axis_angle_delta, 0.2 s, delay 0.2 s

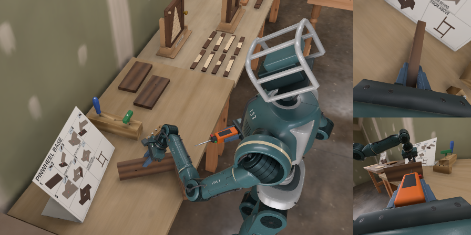R 264 -186 895, 72 69 -2, 69 -72 4, 42. L 557 83 890, 48 32 -82, 56 -83 1, 22. Base. Camera 22 1015 2240, 26 -65 -71, -93 -36 -2

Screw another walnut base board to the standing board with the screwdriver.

right position: -4.3 -4.0 6.8; rotation: 0.95 0.33 0.01 1.9; gripper: 3.2
left position: -1.7 -2.3 0.0; rotation: -0.03 0.00 -1.00 15.9; gripper: 0.0
